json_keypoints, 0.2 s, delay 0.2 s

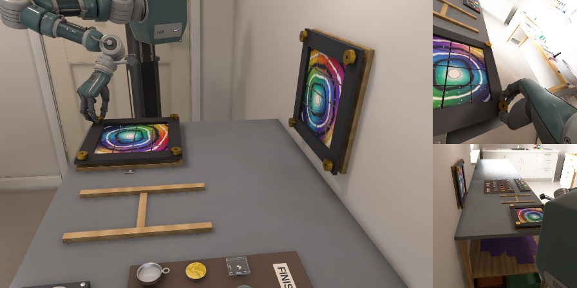R 339 -412 46, 2 0 -100, 31 -95 1, 18, tips 11 32 123, 25 65 125, 6 65 125, -10 43 56, -22 42 51. Base. Camera 1304 -777 452, -66 59 -46, 66 75 2
{"arm": {"points": [337.0, -411.8, 165.8, 333.4, -394.2, 45.7, 345.1, -430.3, 46.0], "thumb": [11.5, 31.8, 123.4], "index": [24.7, 64.6, 125.3], "middle": [5.5, 65.1, 124.8], "ring": [-10.1, 43.2, 55.7], "little": [-21.9, 41.9, 50.5]}, "base": [0.0, 0.0, 0.000]}

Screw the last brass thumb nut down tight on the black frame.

{"arm": {"points": [337.9, -411.7, 166.1, 338.0, -400.4, 46.1, 340.6, -423.0, 46.1], "thumb": [21.9, 60.9, 111.3], "index": [21.7, 48.1, 119.4], "middle": [5.6, 49.3, 118.8], "ring": [-10.2, 43.4, 55.6], "little": [-21.5, 41.9, 50.5]}}
